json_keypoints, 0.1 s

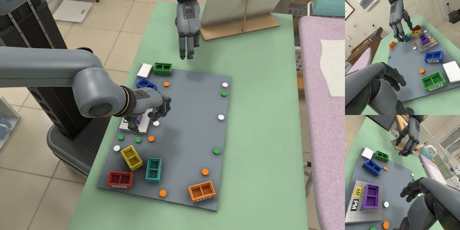R 541 -123 93, 10 -3 -99, 24 97 -1, 73, tips 17 2 123, 28 92 125, 6 92 124, -13 40 66. L 486 160 89, 1 0 -100, -62 79 0, 49, tips 17 -14 124, 27 -80 125, 6 -80 124, -13 -40 66. Base. Camera 800 -404 674, -30 46 -83, 86 52 -2
{"right": {"points": [529.2, -119.0, 212.5, 529.7, -168.0, 93.5, 552.5, -77.4, 92.9], "thumb": [16.8, 1.8, 123.3], "index": [27.7, 91.8, 124.5], "middle": [5.6, 91.8, 124.5], "ring": [-13.1, 40.2, 66.3]}, "left": {"points": [485.1, 159.6, 209.1, 464.5, 186.8, 89.0, 507.0, 132.8, 89.2], "thumb": [17.1, -14.4, 124.1], "index": [26.5, -79.6, 124.6], "middle": [5.6, -79.6, 124.5], "ring": [-13.1, -40.5, 66.5]}, "base": [0.0, 0.0, 0.000]}

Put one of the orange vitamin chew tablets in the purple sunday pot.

{"right": {"points": [548.6, -125.1, 193.9, 548.2, -174.3, 75.0, 572.5, -84.5, 74.2], "thumb": [16.8, 1.6, 123.3], "index": [27.9, 91.6, 124.5], "middle": [5.6, 91.6, 124.5], "ring": [-13.4, 40.8, 65.6]}, "left": {"points": [485.8, 159.2, 208.3, 465.0, 186.3, 88.2, 507.5, 132.4, 88.3], "thumb": [17.1, -14.5, 124.1], "index": [26.6, -78.9, 124.5], "middle": [5.6, -79.3, 125.2], "ring": [-13.2, -40.4, 66.6]}}
